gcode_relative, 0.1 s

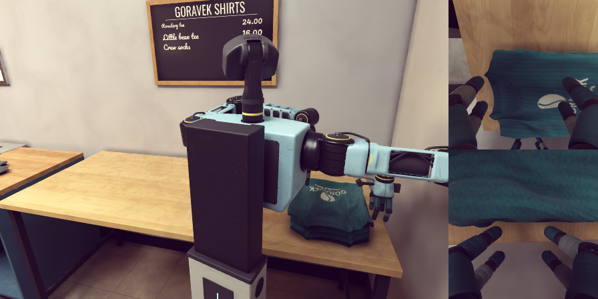R 396 -355 80, 1 0 -100, 97 24 1, 52, tips 19 -34 131, 19 34 131, -19 33 131, -19 -33 131. L 308 -89 211, 0 0 -100, 97 24 0, 98, tips 19 57 132, 19 -57 132, -19 -57 131, -19 57 131. Base. Camera -666 -364 668, 79 51 -34, 53 -85 -3

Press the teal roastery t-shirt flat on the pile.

T1 G91 G1 X0.7 Y-3.3 Z1.3 A0.0 B0.0 C0.0 S52.3
T2 G91 G1 X0.0 Y0.0 Z0.0 A0.0 B0.0 C0.0 S97.9
